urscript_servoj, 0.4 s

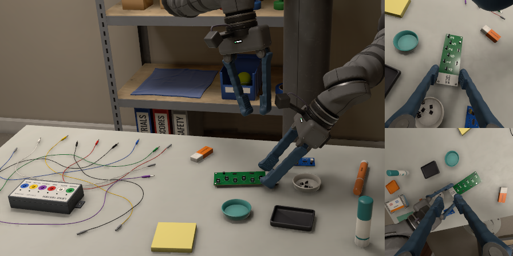R joints 67 12 -51 67 91 -113 -86, 694 -60 179, 21 19 -96, -26 -94 -24, 25. L joints 52 2 -39 44 87 -80 -39, 687 -34 20, 13 -61 -78, -98 -21 0, 48. Camera 1670 95 644, -85 -26 -46, -25 97 -7
servoj([1.1612, 0.2164, -0.8930, 1.1737, 1.5893, -1.9649, -1.4960]) # right
rq_move(204) # right
servoj([0.9149, 0.0417, -0.6818, 0.7618, 1.5223, -1.3938, -0.6760]) # left
rq_move(156) # left

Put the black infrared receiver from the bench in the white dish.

servoj([0.9400, 0.0246, -0.6796, 0.7075, 1.5235, -1.3930, -0.7103]) # left
rq_move(123) # left
